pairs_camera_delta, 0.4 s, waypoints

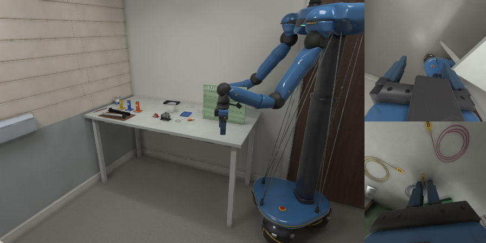R 376 -73 2140, 7 97 23, 94 -14 32, 16. L 224 41 1321, 2 93 36, 9 -36 93, 94. Base. Camera 716, -2 -93 -36

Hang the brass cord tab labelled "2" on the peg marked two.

R: position x=+0 y=+3 z=+1 rotation rx=-0.2 ry=+0.3 rz=+0.3 grip=-16 | L: position x=-1 y=+0 z=+1 rotation rx=-0.1 ry=+0.0 rz=-0.1 | base forward=+0 left=+0 turn_left=+0.0
